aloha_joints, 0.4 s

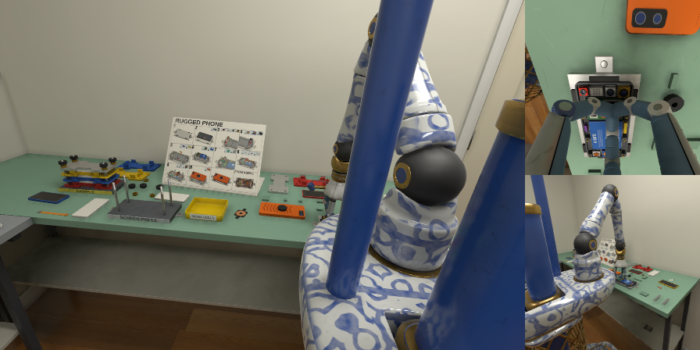R joints -12 35 1 133 -3 12 46, 377 73 25, 0 0 -100, 87 -50 0, 0, tips 0 -7 132, 5 3 133, -6 3 132. Torso joints 589. Base. Camera -400 273 504, 92 6 -40, 9 -100 5
[-0.214, 0.605, 0.015, 2.330, -0.053, 0.203, 0.800, 0.00, 0.000, -0.007, 0.132, 0.005, 0.003, 0.133, -0.006, 0.003, 0.132, 0.589, 0.000, 0.000, 0.000]

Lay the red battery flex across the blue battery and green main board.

[-0.214, 0.589, 0.016, 2.331, -0.052, 0.218, 0.799, 0.00, 0.000, -0.001, 0.128, -0.003, -0.002, 0.126, 0.002, -0.001, 0.126, 0.589, 0.000, 0.000, 0.000]
